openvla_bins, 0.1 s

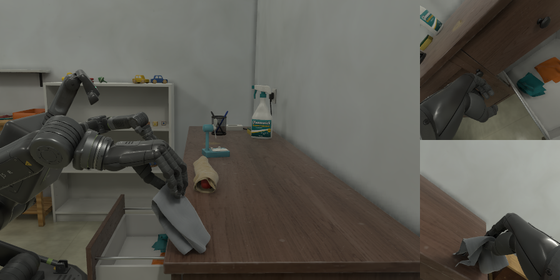R -62 90 628, 59 78 19, 80 -60 -4, 0, tips 15 38 125, 22 52 126, 4 53 126, -13 47 122, -28 49 109. L -256 113 1632, -11 98 17, -99 -11 -5, 22, tips 15 -28 124, 21 -66 125, 4 -66 125, -12 -66 122, -28 -67 110. Base. Camera 1108, 1 -98 -18

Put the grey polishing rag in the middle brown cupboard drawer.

131 123 126 126 127 135 0 128 128 128 128 128 128 128 128 128 128 128 128 128 128 128 128 128 128 128 128 128 59 128 128 128 128 128 128 128 128 128 128 128 128 128 128 128 128 128 128
